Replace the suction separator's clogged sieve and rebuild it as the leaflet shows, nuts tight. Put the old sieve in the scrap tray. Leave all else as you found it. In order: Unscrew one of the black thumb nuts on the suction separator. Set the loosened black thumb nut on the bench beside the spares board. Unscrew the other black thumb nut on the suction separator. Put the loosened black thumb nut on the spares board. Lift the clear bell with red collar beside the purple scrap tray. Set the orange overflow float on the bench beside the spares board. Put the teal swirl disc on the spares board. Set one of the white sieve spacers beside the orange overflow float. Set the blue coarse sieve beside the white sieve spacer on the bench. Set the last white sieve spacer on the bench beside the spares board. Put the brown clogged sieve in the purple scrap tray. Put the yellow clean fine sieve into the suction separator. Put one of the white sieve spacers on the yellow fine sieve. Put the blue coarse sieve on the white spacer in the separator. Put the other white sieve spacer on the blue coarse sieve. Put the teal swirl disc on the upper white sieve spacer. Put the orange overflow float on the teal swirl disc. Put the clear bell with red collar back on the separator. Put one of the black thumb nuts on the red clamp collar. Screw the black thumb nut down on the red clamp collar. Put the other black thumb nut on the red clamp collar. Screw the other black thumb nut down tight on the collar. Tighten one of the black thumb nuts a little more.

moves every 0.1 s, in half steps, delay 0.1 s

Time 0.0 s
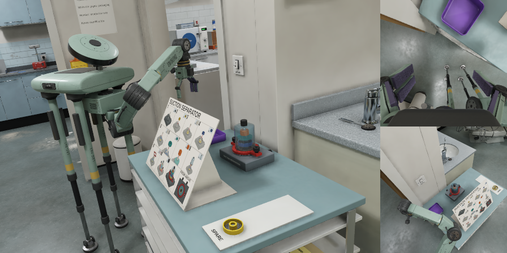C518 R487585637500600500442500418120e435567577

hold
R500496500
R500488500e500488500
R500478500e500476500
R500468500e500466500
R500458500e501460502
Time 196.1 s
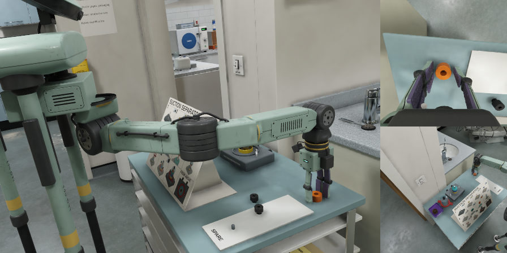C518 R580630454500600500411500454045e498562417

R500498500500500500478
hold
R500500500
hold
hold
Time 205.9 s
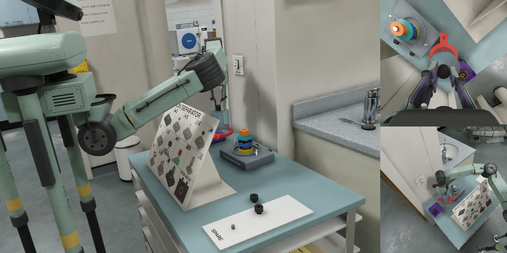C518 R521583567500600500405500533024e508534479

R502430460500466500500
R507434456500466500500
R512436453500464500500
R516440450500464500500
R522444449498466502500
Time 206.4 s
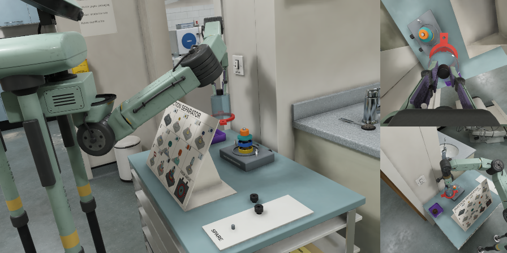C518 R523564555500600501400500499024e505528470

R532450445498466502500
R540462443500466500500
R550482445500468500500
R557506452500470500500
R554538466500472500500
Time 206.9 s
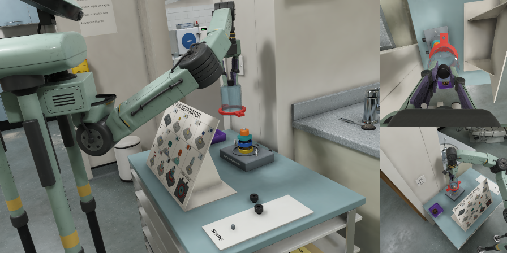C518 R534555540499600500405500468024e505527462

R544566476500474500500
R527580489
R511582496498496498500
R502580498
R498578500
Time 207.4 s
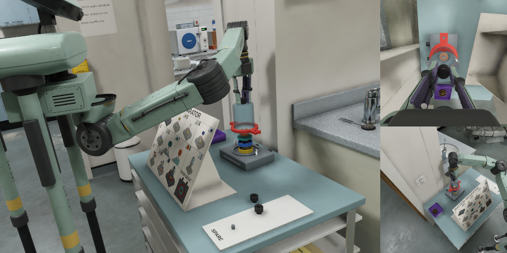C518 R542574536500600500411500454024e509538456

R500562500
R500544500
R500522500
hold
hold
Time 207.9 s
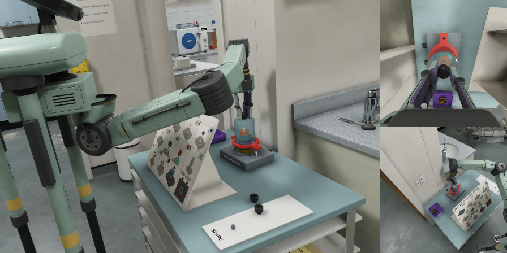C518 R542587536500600500411500454024e510545453

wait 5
R498502502
R498506502
R500510502502498500500
R500512500
R496510497503500496500
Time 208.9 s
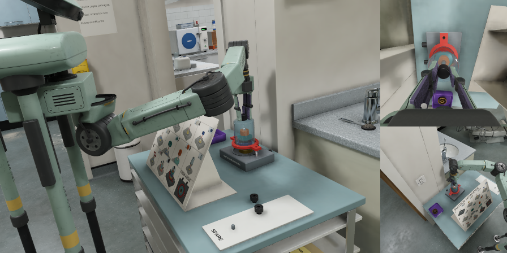C518 R542589536500600501411500453024e511546453

R495508497504500493500
R495508497504500493500
R496508497503500495500
R498508500
R498504500500500498500
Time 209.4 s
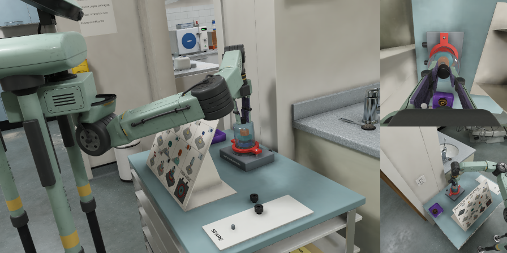C518 R541592535505600503412506453024e510547449

R496502497
R495500497
R495500497
R495500497500500502500
R500500500497500505500
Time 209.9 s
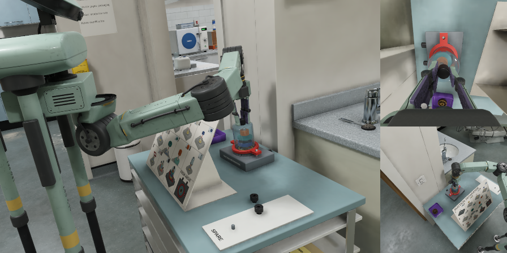C518 R540592535506600503412507454024e510547448

R504502503496500509500
R505502505496500509500
R505504505496500509500
R504502503
hold
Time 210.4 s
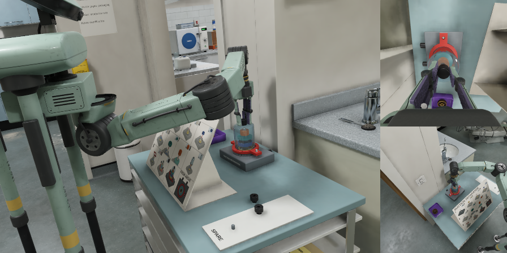C518 R541593536501600500411501454024e511548452

hold
R500500502
R502504502
hold
hold
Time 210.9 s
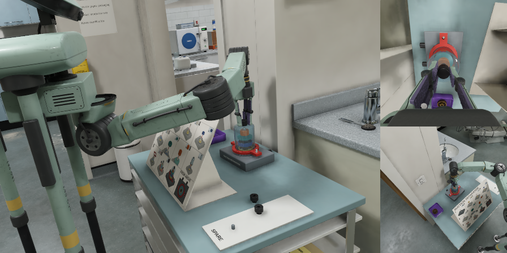C518 R542594536500600500411500454024e511548452

hold
hold
R500502500500500500514
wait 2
R500500500
hold
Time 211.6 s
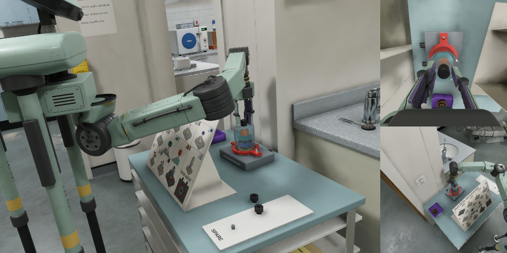C518 R542594536500600500411500454039e511548452

hold
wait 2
R500478500
R500456498
R500450492500506500500
R498458481500512500500
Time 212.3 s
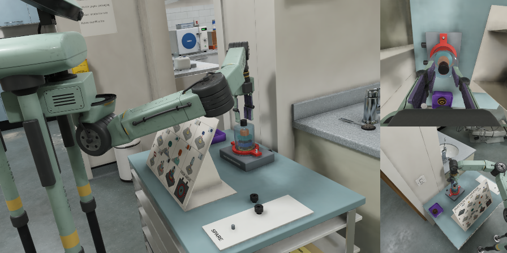C518 R542588536500600500411500454039e511546452

R497478456500522500500
R495502432500528500500
R493522413500536502500
R491534402500546502500
R492540400500552500500
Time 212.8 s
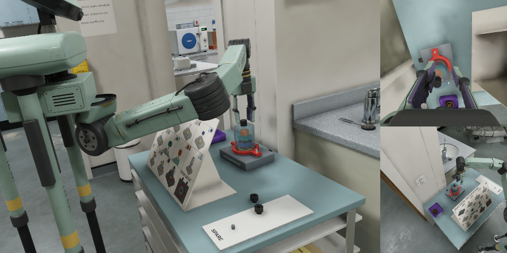C518 R540587519500600500402500479039e506544440

R491542404500554500500
R491546404500554502500
R493548403500556502500e454524423
R493548403500556502500
R493548405500554502500
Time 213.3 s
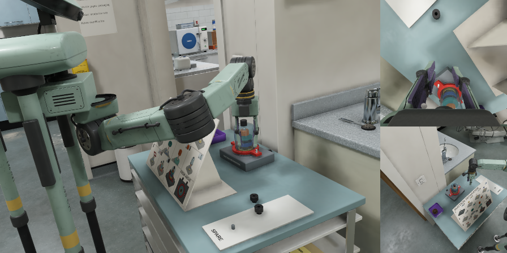C518 R538599492500600501405500531038e495548416

R491548404498550500500
R492550407498546500500
R492550411500540502500
R492548417500532500500
R494538438500518500500
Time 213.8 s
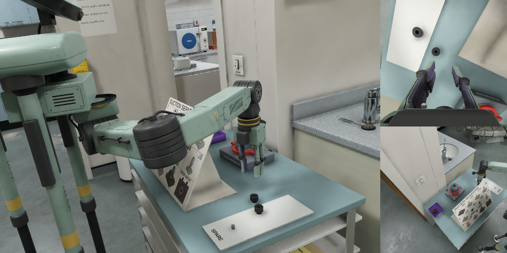C518 R535614465500600501428500570039e476555396

R498528459
R500514482
R499504496498500500500
hold
hold
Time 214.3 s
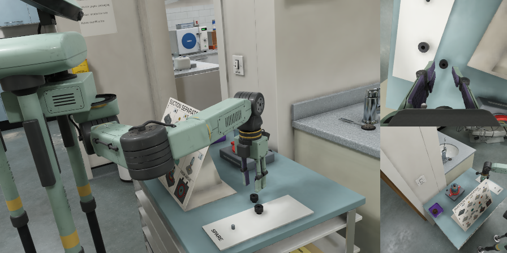C518 R535618460500600500430500572039e472557394

hold
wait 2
R500512500
R500526500
R502536502
R502540502
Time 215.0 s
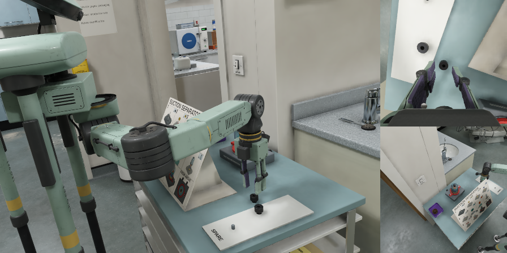C518 R535621459500600500430500572038e473558394

R500534500
R498524500
R500514500
hold
hold
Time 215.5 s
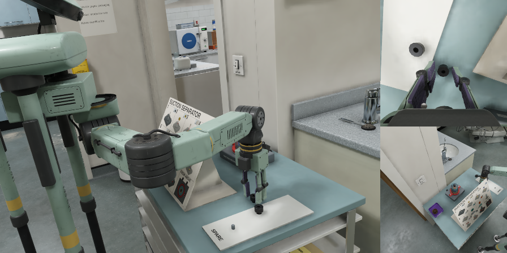C518 R535629460500600500430500572039e473562394

R500498500500500500477
hold
R500500500
hold
hold
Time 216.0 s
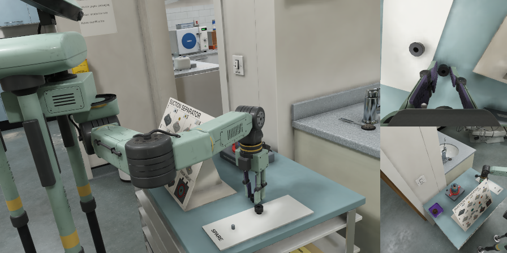C518 R535628460500600500430500572025e473562394

hold
hold
hold
hold
hold
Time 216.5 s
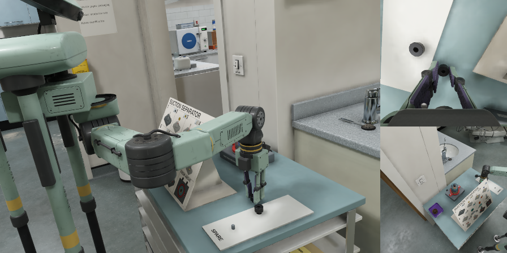C518 R535628460500600500430500572023e473562394

R503482507500506500500
R508462520500514500500
R519452547500528500500
R530450575500542500500
R535454591500552500500
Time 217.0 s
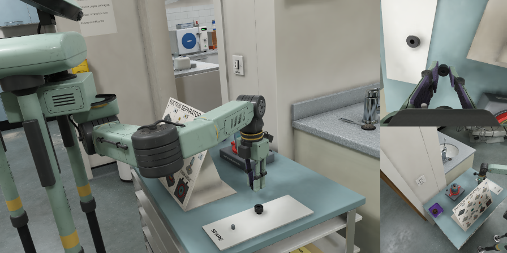C518 R538620467500600500443500582023e477558397

R533462597500558500500e568480567
R532466602500564500500
R530470602500564500500
R528474604500560498490
R526478605500556498500
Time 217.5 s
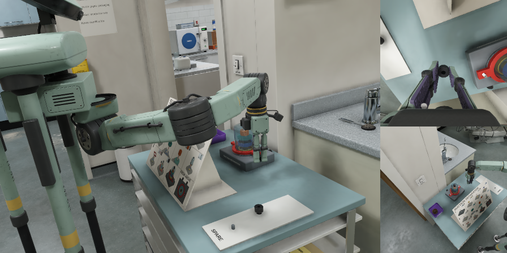C518 R547610494499600500495500600023e496551417

R519484606500546498500
R511494598500534498500
R503504574502518498500
R498512551
R495510524
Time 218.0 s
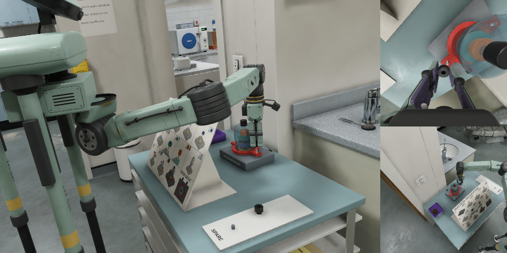C518 R550609519500600500527500596023e507548438

R499504506500500500500
R500500498
hold
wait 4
R502504500500496500500
R502510498500490500500
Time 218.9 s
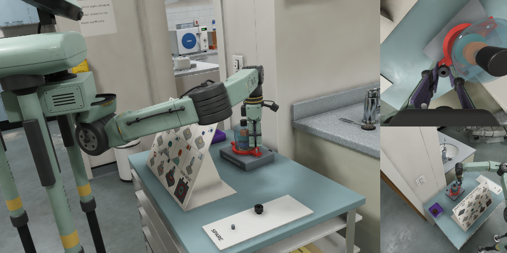C518 R550610520500600500527500596023e508548440

R502514498500486500500
R502516498500484500500
R502514500500486500500
R502510500500492500500
R502504500500496498500
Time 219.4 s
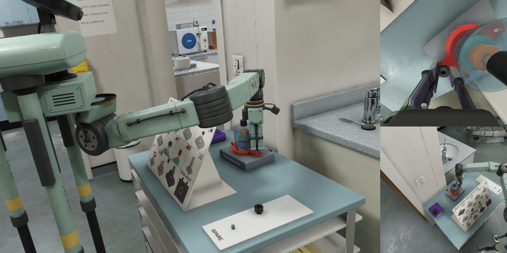C518 R550613520500600500515500599023e508550440

hold
hold
R500500500500550500504
R500500500500600500500
R500500500500618500500
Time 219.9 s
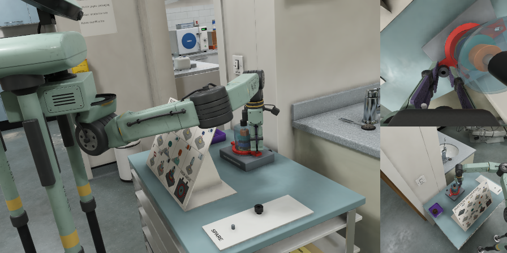C518 R550614520500600500538500592023e508549440

R500500500500616500500
R500500500500618500500e497484504
R500500502500602500510
R500500502500520500505
R500500500500430500500
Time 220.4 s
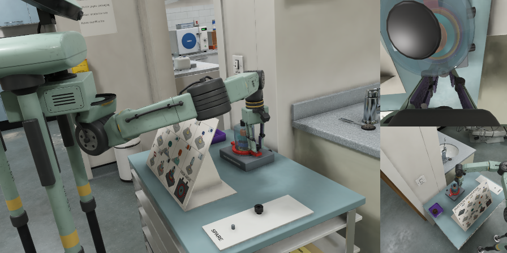C518 R550614520500600500598500522027e507545441

R500500500500388500500
R500500500500380500500
R500500500500382500500
R500500500500398500492
R500500500500482500500
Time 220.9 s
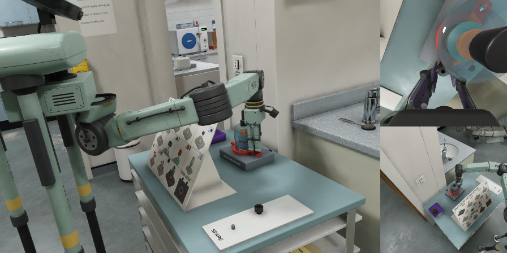C518 R550614520500600500542500591028e508549440

R500502500500568500500
R500502500500610500500e496488499
R500502500500620500495
R500502500500618500500
R500502500500600500510
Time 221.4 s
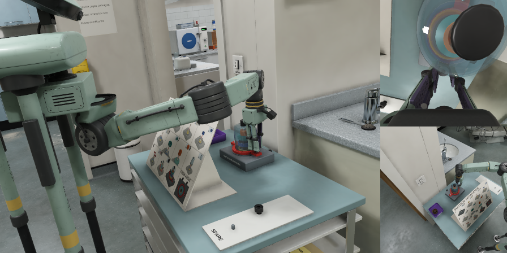C518 R550613520500600500587500550024e507546441

R502502502500520500505
R502500502500430500500
R500500500500390500500
R500498498500380500500
R500500500500380500500
